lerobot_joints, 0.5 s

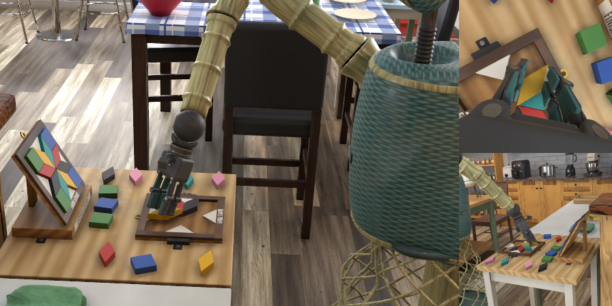R joints 126 16 37 115 87 23 48, 699 36 59, 28 30 -91, 73 -68 0, 37. Torso joints 596. Camera 441 1729 1021, 4 -90 -42, -100 -6 3
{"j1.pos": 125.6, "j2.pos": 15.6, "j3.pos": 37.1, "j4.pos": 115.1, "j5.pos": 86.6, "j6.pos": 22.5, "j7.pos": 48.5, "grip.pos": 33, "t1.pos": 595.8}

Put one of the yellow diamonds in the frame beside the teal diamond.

{"j1.pos": 124.5, "j2.pos": 15.3, "j3.pos": 36.7, "j4.pos": 114.9, "j5.pos": 83.9, "j6.pos": 22.0, "j7.pos": 50.7, "grip.pos": 24, "t1.pos": 595.8}
